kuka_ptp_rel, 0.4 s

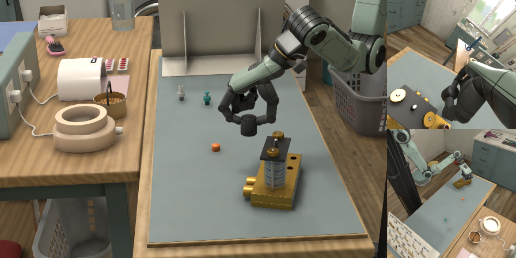R joints -35 12 111 -33 -101 50, 550 207 162, 1 1 -100, 89 -46 1, 17, tips 22 30 129, 23 80 131, 8 53 76, -14 51 68. Torso joints 793. Base. Camera 1059 1447 808, -26 -86 -44, -95 31 -3

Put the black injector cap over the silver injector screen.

PTP_REL {A1 -2.48, A2 -10.57, A3 8.25, A4 -0.01, A5 1.79, A6 1.32}
GRIP(2.3)
